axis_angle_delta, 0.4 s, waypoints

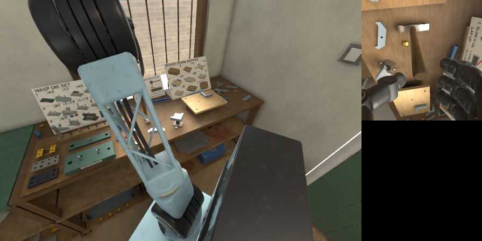R 562 -412 289, -9 -33 -94, 76 -63 15, 50, tips 0 -38 175, 30 36 178, 0 36 178, -30 36 178. Base. Head -61 42. Camera -20 130 687, 36 -65 -67, -88 -48 0

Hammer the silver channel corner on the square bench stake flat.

position: 0.0 0.1 -6.2; rotation: -0.98 0.21 0.07 0.5; gripper: 4.8; thumb: 0.0 0.0 0.1; index: 0.0 0.0 0.1; middle: 0.0 -0.1 0.0; ring: 0.0 -0.1 0.0
base: 0.1 0.0 0.0
head: 0.3 0.1
